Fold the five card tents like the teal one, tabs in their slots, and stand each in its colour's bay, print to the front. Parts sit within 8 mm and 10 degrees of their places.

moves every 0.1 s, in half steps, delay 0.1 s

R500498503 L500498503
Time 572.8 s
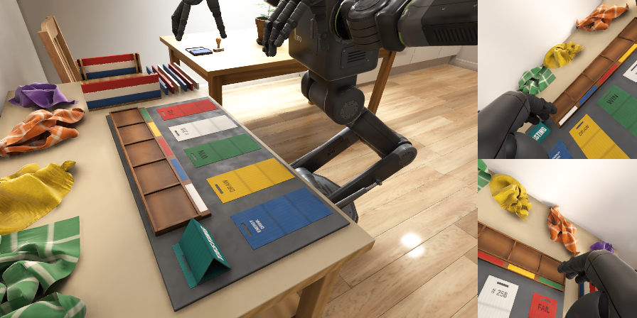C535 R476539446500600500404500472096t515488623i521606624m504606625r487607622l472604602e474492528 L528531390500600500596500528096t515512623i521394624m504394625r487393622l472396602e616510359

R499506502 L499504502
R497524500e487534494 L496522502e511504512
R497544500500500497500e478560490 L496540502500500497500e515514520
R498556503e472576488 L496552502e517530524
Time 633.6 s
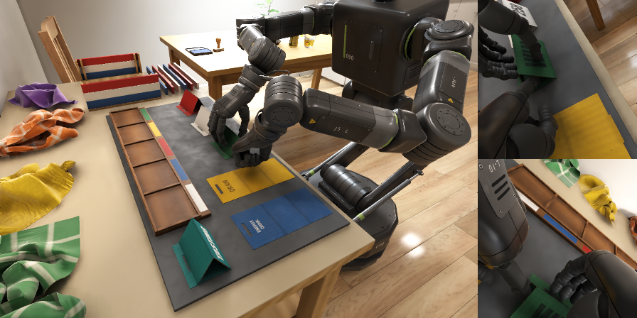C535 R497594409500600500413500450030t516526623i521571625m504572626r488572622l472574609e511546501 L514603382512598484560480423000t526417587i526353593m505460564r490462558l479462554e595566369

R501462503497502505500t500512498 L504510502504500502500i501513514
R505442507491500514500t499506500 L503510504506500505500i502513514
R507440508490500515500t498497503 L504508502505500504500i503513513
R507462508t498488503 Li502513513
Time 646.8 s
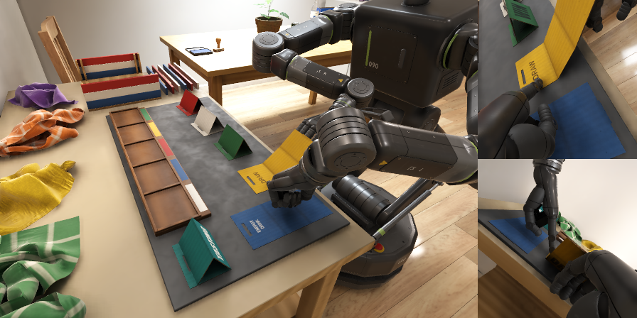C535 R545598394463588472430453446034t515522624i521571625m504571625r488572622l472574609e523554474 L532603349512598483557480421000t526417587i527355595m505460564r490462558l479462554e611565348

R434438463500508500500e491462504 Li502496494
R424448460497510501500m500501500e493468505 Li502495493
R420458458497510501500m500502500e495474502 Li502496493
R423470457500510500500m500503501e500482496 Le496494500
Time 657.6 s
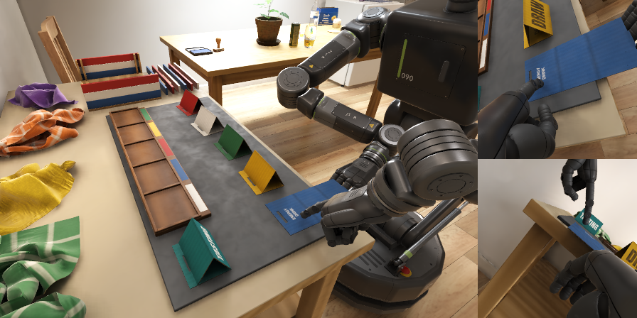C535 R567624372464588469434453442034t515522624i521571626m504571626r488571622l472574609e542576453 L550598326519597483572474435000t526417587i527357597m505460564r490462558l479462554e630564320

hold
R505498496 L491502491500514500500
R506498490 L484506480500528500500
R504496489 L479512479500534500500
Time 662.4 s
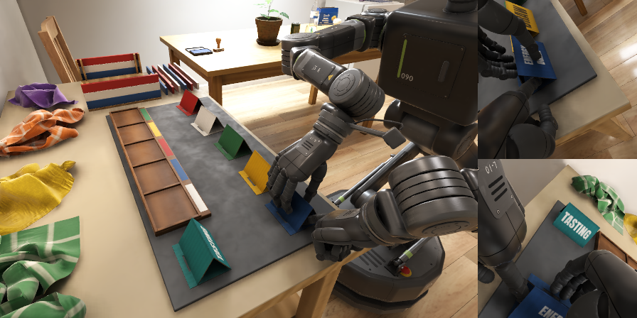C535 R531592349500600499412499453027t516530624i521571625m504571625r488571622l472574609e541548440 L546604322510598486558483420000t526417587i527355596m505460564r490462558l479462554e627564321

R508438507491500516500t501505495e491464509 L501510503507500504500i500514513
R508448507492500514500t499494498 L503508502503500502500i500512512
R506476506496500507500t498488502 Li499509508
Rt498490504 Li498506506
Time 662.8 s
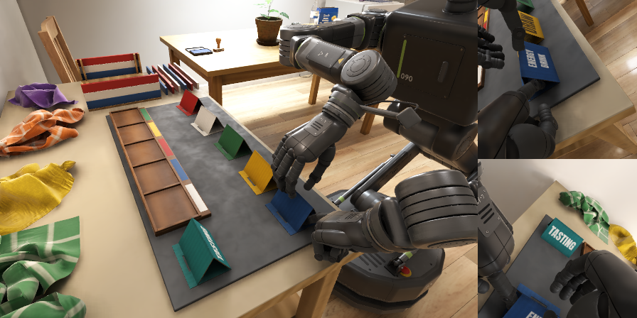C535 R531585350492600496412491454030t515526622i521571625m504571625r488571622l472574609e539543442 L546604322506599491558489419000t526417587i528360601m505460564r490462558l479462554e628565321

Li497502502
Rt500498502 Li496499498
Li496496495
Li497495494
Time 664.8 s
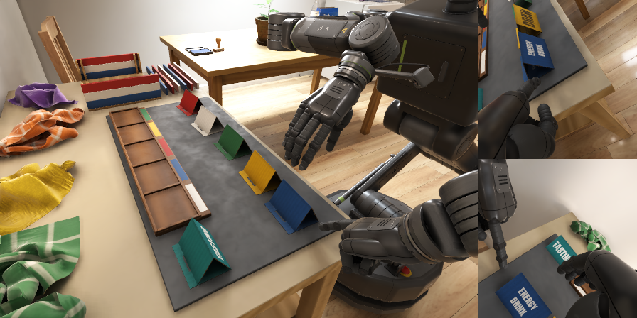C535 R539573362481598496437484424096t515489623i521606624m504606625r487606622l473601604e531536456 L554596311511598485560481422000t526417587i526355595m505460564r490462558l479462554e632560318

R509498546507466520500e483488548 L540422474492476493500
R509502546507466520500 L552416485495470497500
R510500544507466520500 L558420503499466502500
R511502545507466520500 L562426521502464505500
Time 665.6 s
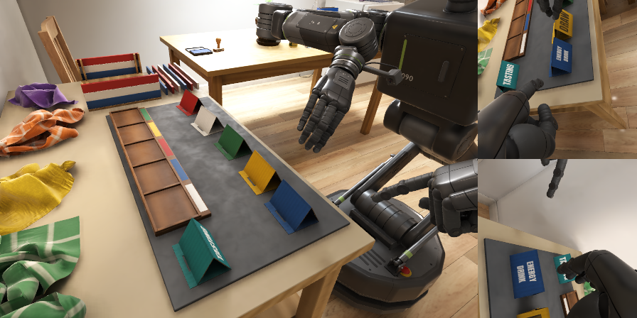C535 R542573379456589490483481403096t515488623i521604625m504606625r487607622l473602604e526533475 L575568313514599490587483453000t526417587i527356597m505460564r490462558l479462554e655553311

R509502546507466520500 L563434535505464507500
R509500546507466520500 L558440532505466507500
R508502548507466520500e497488558 L551446528505470507500
R509502546506466522500e500486557 L538458522504478505500
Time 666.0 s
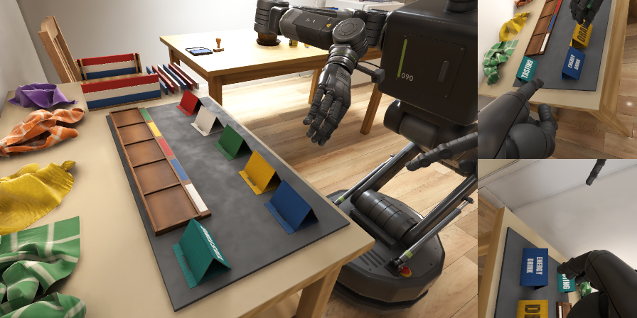C535 R543574388446582482511486402096t515488623i521604625m504606625r487607622l472602604e525532486 L587556320509600497597490476000t526417587i527356597m505460564r490462558l479462554e669548311

R508504548506466522500 L528470516503484502500
R507500545507466520500 L515482511502492501500
R506502547507466520500 L508490507
R507500545507468520500
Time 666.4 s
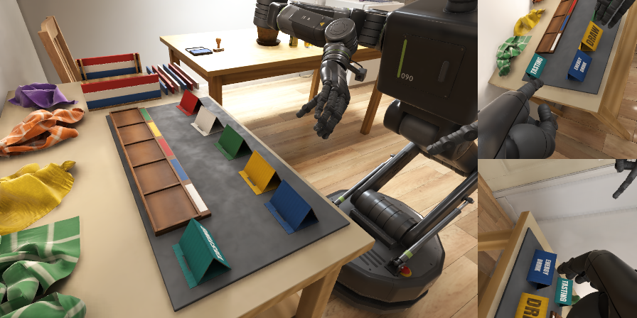C535 R544574397439575472535494407096t515488623i521604625m504606625r487607622l472602603e526530499 L590553321508600498598491481000t526417587i527356597m505460564r490462558l479462554e672546311

R506502542505472519500 L501498503500500500500
R506502533506478515500
R504502525504484509500
R503498515503490506500
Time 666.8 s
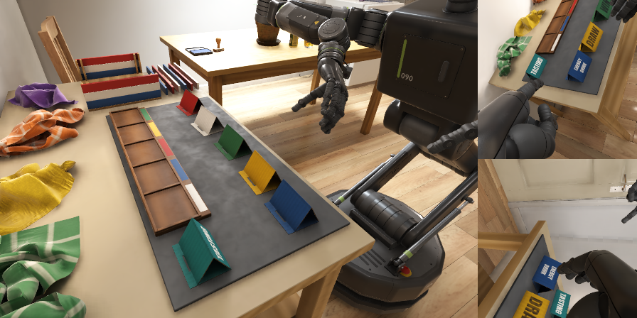C535 R545574402437570466548500412096t515488623i521604625m504606625r487607622l472602603e527529507 L590553321508600498598491481000t526417587i527356597m505460564r490462558l479462554e672546311

hold
hold
hold
B501499500
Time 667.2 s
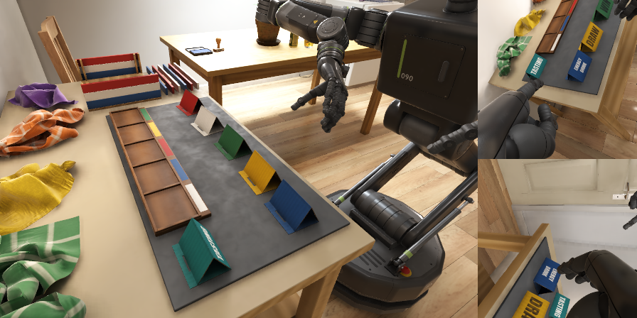C535 R545574402437570466549502413096t515488623i521604625m504606625r487607622l472602603e527529508 L590553321509600498598491481000t526417587i527356597m505460564r490462558l479462554e672546311

B506493500
B515483500
B526471499
B534462498
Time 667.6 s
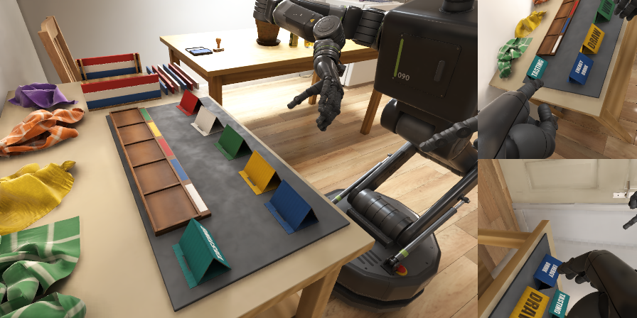C535 R538574405436569466549502413096t515488623i521604625m504606625r487607622l472603603e520529512 L583553324508600498598492481000t526417587i527356597m505460564r490462558l479462554e664546313

B539457498
B538457498
B534462499
B526470499
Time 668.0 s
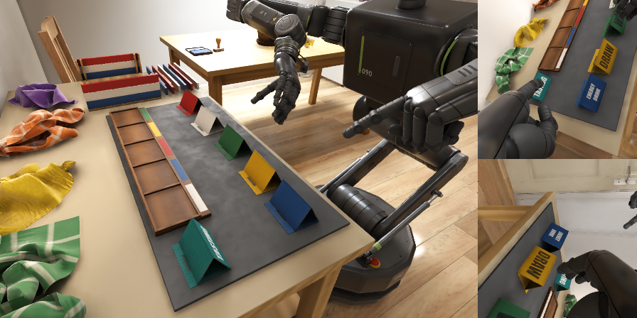C535 R513575414437570466549501413096t515488623i521604625m504606625r487607622l472603603e499529519 L557553333509600498598491480000t526417587i527356597m505460564r490462558l479462554e642546321

B517482499
hold
hold
hold
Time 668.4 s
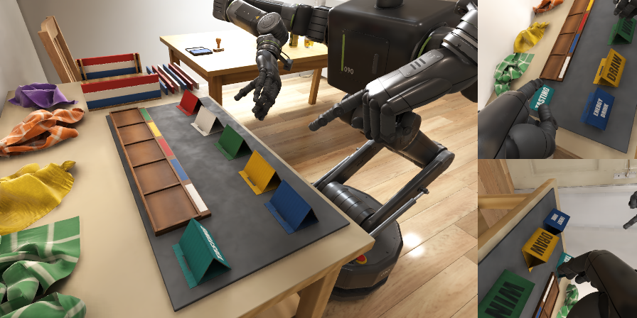C535 R510574415437569466549502413096t515488623i521604625m504606625r487607622l472603603e493529521 L554553334508600498598491480000t526417587i527356597m505460564r490462558l479462554e636546323

hold
hold
hold
hold
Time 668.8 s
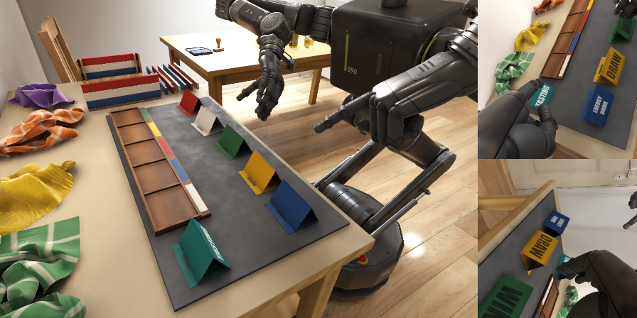C535 R509575415437570466548501412096t515488623i521604625m504606625r487607622l472603603e493529521 L554553334509600498598491480000t526417587i527356597m505460564r490462558l479462554e636546323

hold
hold
hold
hold
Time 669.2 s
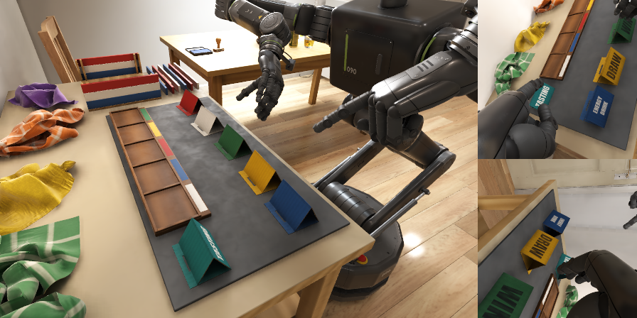C535 R510574415437570466548501412096t515488623i521604625m504606625r487607622l472603603e493529521 L554553334508600498598491480000t526417587i527356597m505460564r490462558l479462554e636546323

hold
R501500503
R501508503
R503520504
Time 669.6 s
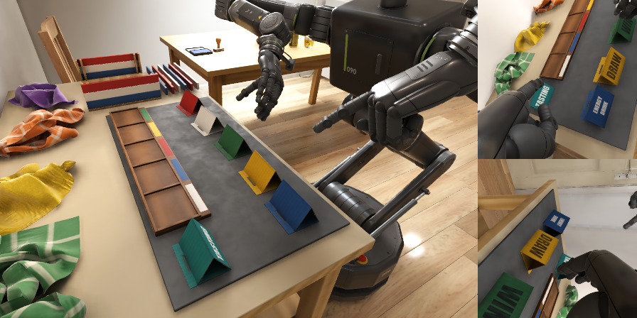C535 R510575415437570466548502413096t515488623i521604625m504606625r487607622l472603603e493529521 L554553334508600498598491480000t526417587i527356597m505460564r490462558l479462554e636546323

R503540504
R503554504
R503554504
R501540503
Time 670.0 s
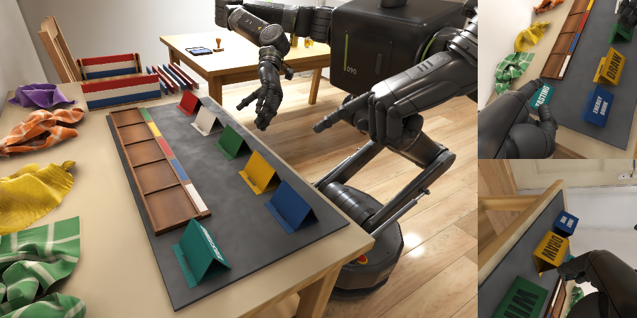C535 R510585415437570466548501412096t515488623i521604625m504606625r487607622l472603603e492537521 L554553334509600498598491480000t526417587i527356597m505460564r490462558l479462554e636546323

R501520503
hold
hold
R501498503
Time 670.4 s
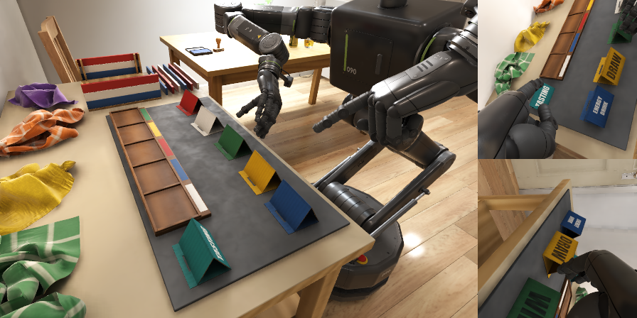C535 R510587416437570466548502412096t515488623i521604625m504606625r487607622l472603603e492539521 L554553334508600498598491480000t526417587i527356597m505460564r490462558l479462554e636546323

hold
hold
hold
hold
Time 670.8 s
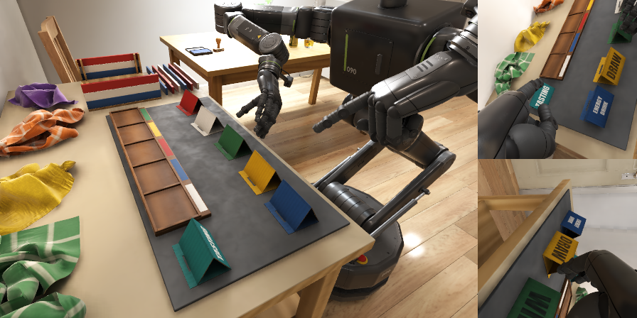C535 R510587416437570466548502413096t515488623i521604625m504606625r487607622l472603603e492539521 L554553334508600498598491480000t526417587i527356597m505460564r490462558l479462554e636546323

hold
hold
hold
hold
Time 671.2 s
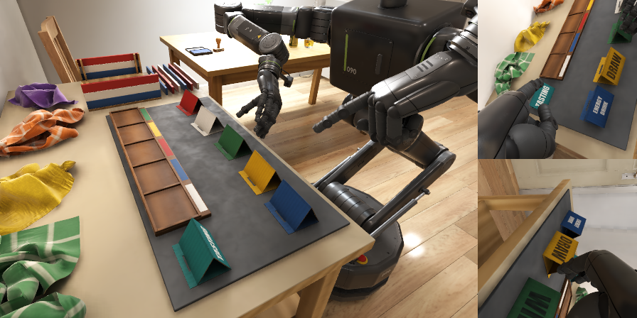C535 R510587416437570466548501412096t515488623i521604625m504606625r487607622l472603603e492539521 L554553334508600498598491480000t526417587i527356597m505460564r490462558l479462554e636546323

hold
hold
R482516495
R467532486
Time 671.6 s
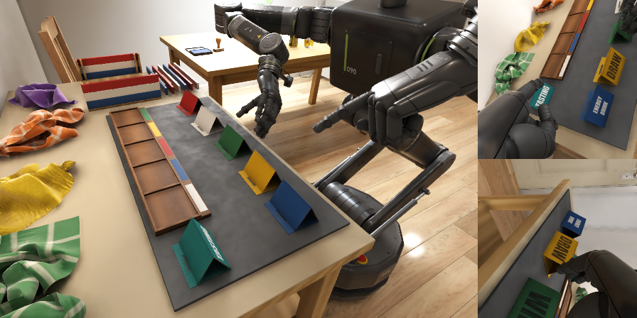C535 R508589415437570466548502412096t515488623i521604625m504606625r487607622l472603603e492539521 L554553334508600498598491480000t526417587i527356597m505460564r490462558l479462554e636546323

R461542483
R467534484
R478524490e498508495
R488512493
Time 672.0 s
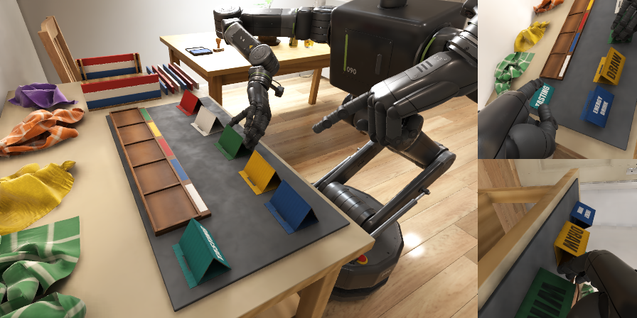C535 R502595412437570466548502412096t515488623i521604625m504606625r487607622l472603603e492543520 L554553334509600498598491480000t526417587i527356597m505460564r490462558l479462554e636546323

hold
R500500500
hold
hold
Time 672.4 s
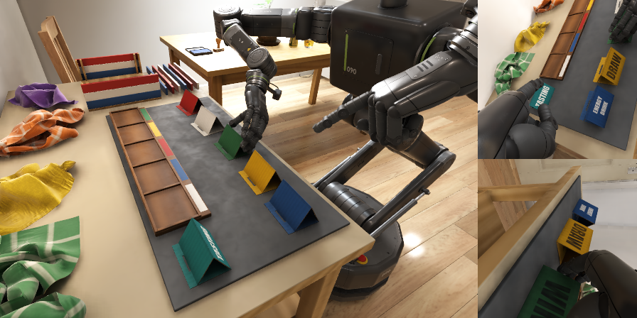C535 R502596411437570466548502413096t515488623i521604625m504606625r487607622l472603603e491543519 L554553334508600498598491480000t526417587i527356597m505460564r490462558l479462554e636546323

hold
hold
Rt500509502i500497501m500497500r500497500l500497501
Rt500510502i500495501m500492500r500492500l500496502
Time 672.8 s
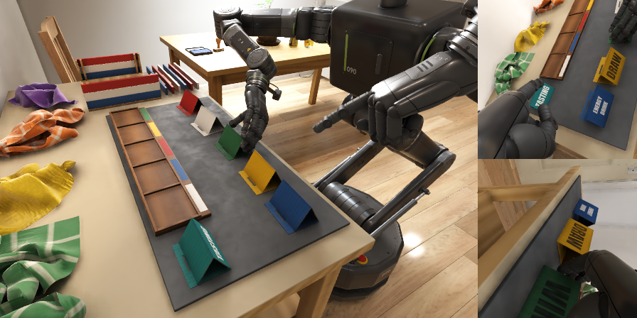C535 R502596411437570466548501413096t515489623i521604625m504606625r487606622l472602603e491543519 L554553334508600498598491480000t526417587i527356597m505460564r490462558l479462554e636546323

Rm500495500r500490500l500495502
Rt500501500i500500499m500495500r500497499l500498501
Rt500502501i500504499m500499500r500497500
Rt500506501i500503499
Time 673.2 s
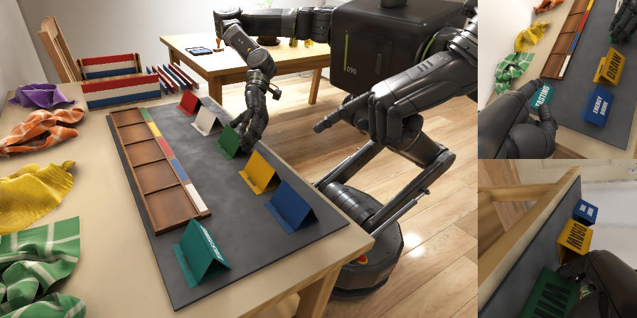C535 R502596411437570466548501413091t515494624i521601626m504599625r488598622l473595607e491543519 L554553334508600498598491480000t526417587i527356597m505460564r490462558l479462554e636546323

Rr500498500l499502499
hold
Ri500497501m500499500r500499500l499501500
Rt500502500r500498500
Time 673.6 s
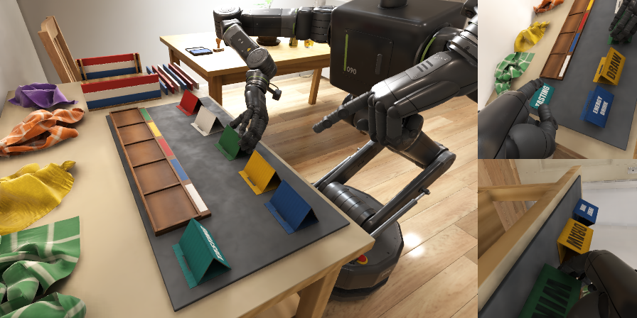C535 R501596411437570466548502412088t515498625i521603625m504599625r488597622l473595607e491543519 L554553334508600498598491480000t526417587i527356597m505460564r490462558l479462554e636546323

hold
Rm500499500
R501494503i500497501
R501486503
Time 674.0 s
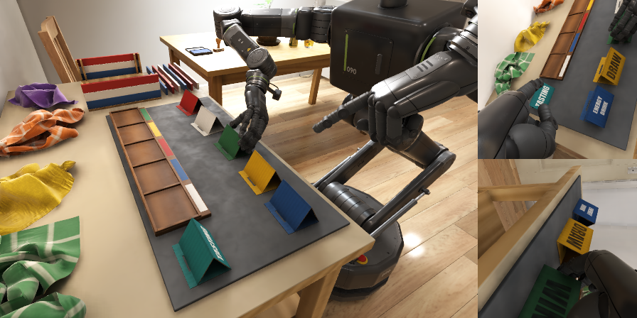C535 R502596411437570466548501413087t515498624i521602625m504598625r488595622l472596606e491543519 L554553334508600498598491480000t526417587i527356597m505460564r490462558l479462554e636546323

R497472501
R492460498
R474460490
R447472480
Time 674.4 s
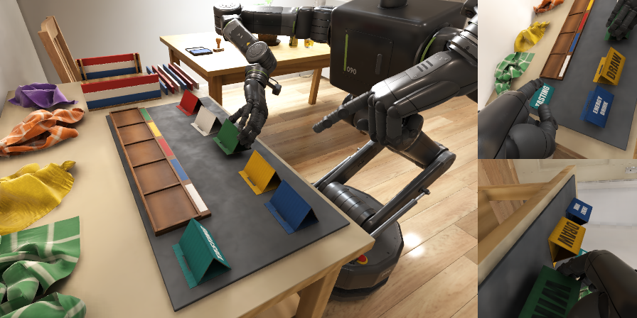C535 R498589410437570466548502412087t515497624i521602626m504598625r488595622l472596606e492538519 L554553334508600498598491480000t526417587i527356597m505460564r490462558l479462554e636546323

R422486475500502500500
R403494481e500472491
R400498507e505468512
R407498545e513466539
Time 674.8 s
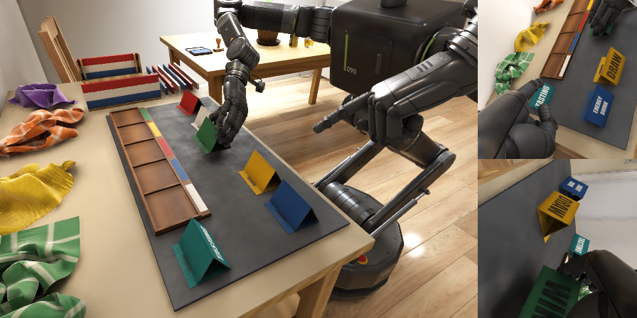C535 R480588408436570467548502412087t515497624i521602626m504598625r488595622l472596606e492533518 L554553334509600498598491480000t526417587i527356597m505460564r490462558l479462554e636546323

R421498577e521468569
R428496593e528462570
R435496594e530464566
R437498591500502500500e528484561
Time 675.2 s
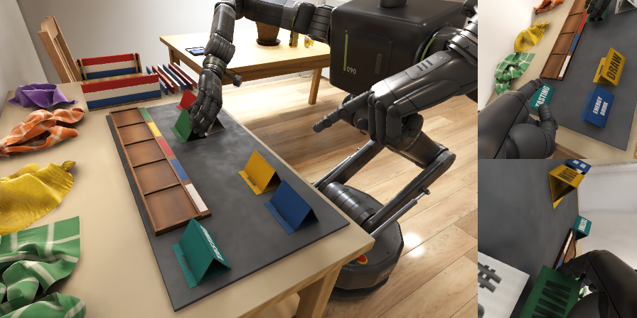C535 R468588423436569466548501412087t515497624i521602626m504598625r488595622l472596606e497526532 L554553334508600498598491480000t526417587i527356597m505460564r490462558l479462554e636546323

R438500587e528516566
R435498590e529548571
R435498594e531556567
R436502595e529550555
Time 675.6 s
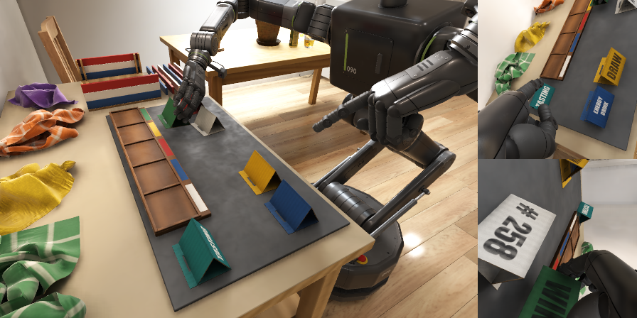C535 R454588442436570467547501412087t515497624i521602626m504598625r488595622l472596606e502533545 L554553334509600498598491480000t526417587i527356597m505460564r490462558l479462554e636546323

R432496590e528536545
R428498586e516528525
R417498564e503520504
R405496523e473514462
